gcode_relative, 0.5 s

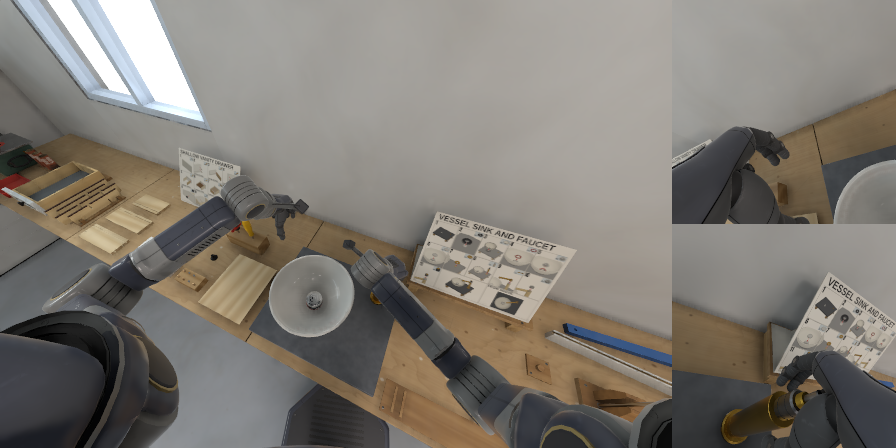R 467 -100 1018, 0 0 -100, 74 -68 0, 57, tips 14 11 124, 26 82 125, 7 84 125, -10 42 59, -22 40 54. L 520 212 1174, 0 0 -100, -100 0 0, 69, tips 15 -5 125, 24 -88 126, 6 -88 125, -10 -40 66, -21 -39 60. Base. Camera 112 12 1679, 65 8 -76, 13 -99 0

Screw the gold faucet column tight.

T1 G91 G1 X-0.7 Y0.9 Z0.2 A0.5 B0.1 C51.1 S54.5
T1 M100 (thumb) 0.2 0.9 0.2
T1 M100 (index) -0.4 -1.1 -0.1
T1 M100 (middle) -0.1 -1.5 0.1
T1 M100 (ring) 0.2 0.1 4.0
T1 M100 (little) 1.0 -1.0 4.0
T2 G91 G1 X-0.2 Y-0.1 Z0.1 A0.0 B0.0 C0.0 S69.1
